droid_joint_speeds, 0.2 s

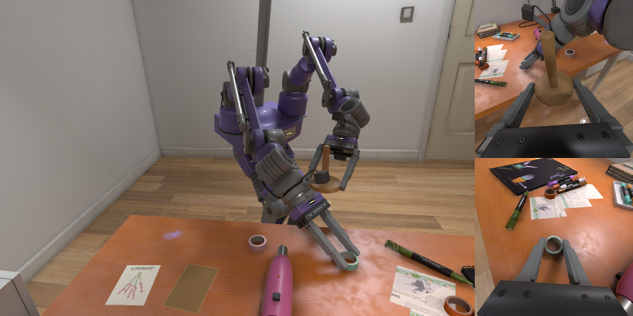R joints 26 63 101 48 43 122, 763 -466 18, 78 12 -61, 16 -99 0, 36. L joints -30 52 106 49 42 112, 599 -351 84, 31 -81 -51, -94 -35 0, 79. Torso joints 212. Camera 1058 -891 464, -78 48 -40, 55 83 -7

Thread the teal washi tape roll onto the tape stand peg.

[0.01, -0.19, -0.02, 0.01, 0.00, -0.01, 0.62, 0.00, 0.00, 0.00, 0.00, 0.00, 0.00, 0.14, 0.000]
